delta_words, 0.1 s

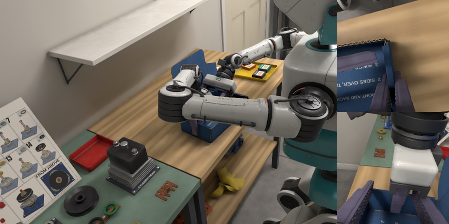R 31 656 928, -59 47 -65, -74 0 67, 74. L 4 728 921, 0 100 0, -68 0 -73, 8. Base. Camera 761, -8 56 83, 99 15 0

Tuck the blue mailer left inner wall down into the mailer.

R left 13 down 4 near 10 tipaway 0 L left 1 down 2 tipaway 0 close 8 B500500500
